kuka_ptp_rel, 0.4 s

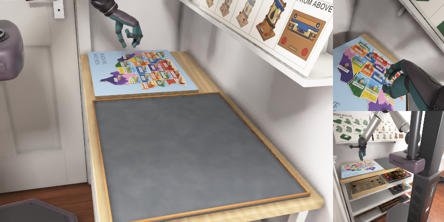R joints -17 46 27 104 84 -46 -58, 526 256 121, 7 -5 -100, 99 -15 8, 20, tips 15 29 125, 24 64 125, 7 65 126, -10 41 65, -21 39 60. Torso joints 720. Base. Camera 165 -879 511, 37 79 -49, 92 -39 6

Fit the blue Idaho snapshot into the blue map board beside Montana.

PTP_REL {A1 0.90, A2 -6.86, A3 1.20, A4 10.43, A5 -1.30, A6 0.07, A7 5.75}
